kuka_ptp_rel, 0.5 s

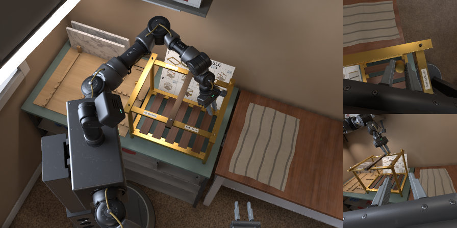R joints 92 62 -121 90 18 49 -97, 580 -280 482, 22 97 -14, 97 -23 -1, 40. L joints 105 39 -105 103 -57 6 -80, 587 192 440, 24 -35 -90, -83 -56 0, 22. Torso joints 922. Base. Camera 152 -551 1849, 15 47 -87, 98 -20 5

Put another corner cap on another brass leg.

R: PTP_REL {A1 0.16, A2 -0.12, A3 -0.13, A4 0.35, A5 -0.20, A6 -0.45, A7 -0.18}
L: PTP_REL {A1 -0.67, A2 -16.74, A3 -1.95, A4 -9.17, A5 -4.63, A6 3.63, A7 1.92}
L: GRIP(0.3)
SET_torso({t1 0.9})
